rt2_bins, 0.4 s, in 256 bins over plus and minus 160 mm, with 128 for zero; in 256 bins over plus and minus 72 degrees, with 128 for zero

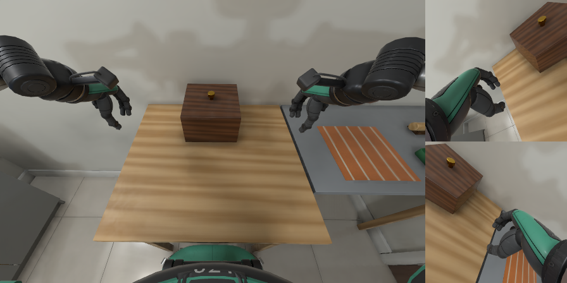R 450 -240 190, -1 0 -100, 100 -2 -1, 43, tips 15 18 125, 24 76 125, 7 75 125, -10 40 66, -22 39 60. L 460 255 190, -1 0 -100, -100 2 1, 40, tips 15 -20 124, 24 -74 125, 7 -75 125, -10 -40 66, -22 -39 60. Base. Head 0 45. Camera 130 0 500, 62 0 -78, 0 -100 0

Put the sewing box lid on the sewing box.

0 129 127 128 128 128 128 142 128 128 128 128 128 128 128 128 128 128 128 128 128 128 128 128 128 128 128 128 128 149 128 128 128 128 128 128 128 128 128 128 128 128 128 128 128 128 128 128 128 128
